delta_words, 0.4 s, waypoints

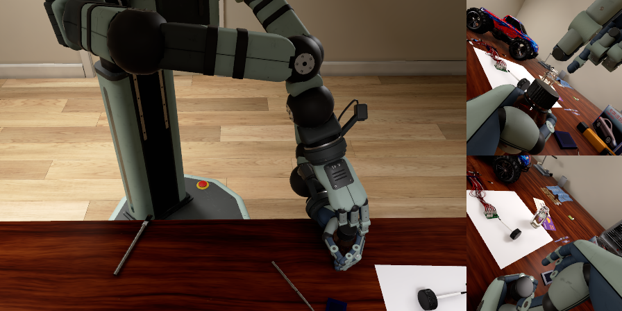R 192 534 474, 21 97 14, 30 7 -95, 38, tips 13 5 104, 13 73 105, 5 37 62, -8 33 56. L 183 617 441, -33 10 -94, -94 0 33, 0, tips 14 -37 97, 17 -42 103, 4 -34 98, -10 -37 100. Camera 659, 0 65 76, 100 1 0

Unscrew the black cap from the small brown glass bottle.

R right 5 down 2 away 4 tipnear 7 cw 6 tipleft 12 open 1t500500500i500500500m500500500r500500500 L right 0t506476486i498523486m500501500r500502499
